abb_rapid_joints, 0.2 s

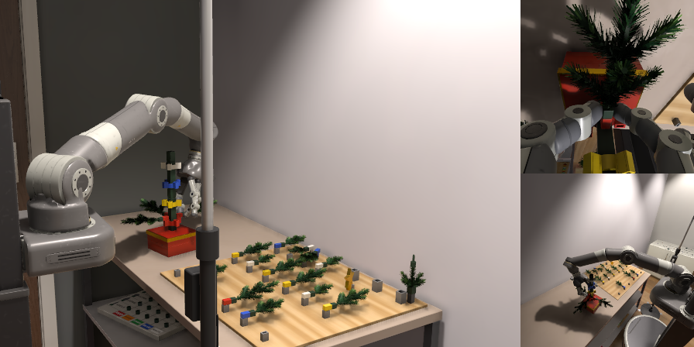R joints -38 67 5 44 -37 113 80, 537 432 885, -34 -20 -92, 28 -95 10, 10, tips 0 -17 176, 30 94 176, 0 16 179, -30 94 176. Torso joints 739. Base. Camera -204 -1408 1436, 48 85 -21, 87 -49 1
MoveAbsJ [-38.4,66.6,5.1,44.3,-37.2,112.7,79.5], vmax, fine, tool0;
g_MoveTo 9.6;
Set_thumb [0.0,-17.3,175.8];
Set_index [30.3,94.1,175.9];
Set_middle [0.0,15.7,178.6];
Set_ring [-30.3,94.3,176.1];
Set_torso [738.6];
Set_base [0.0,0.0,0.0];

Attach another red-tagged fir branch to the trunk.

g_MoveTo 15.4;
Set_thumb [0.0,-21.3,174.8];
Set_index [30.3,94.2,175.8];
Set_middle [0.0,18.7,177.6];
Set_ring [-30.3,94.2,175.8];
Set_base [-0.1,0.0,0.0];
